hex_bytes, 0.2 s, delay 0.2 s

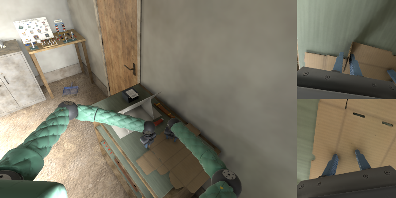R 220 1107 753, 5 99 12, 93 0 -38, 50. L 37 1087 680, 0 100 0, 76 0 65, 18. Base. Camera 1135, 3 68 73, 100 -4 0

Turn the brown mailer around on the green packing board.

8008008008008008008C1800800800800800800FFF800800800
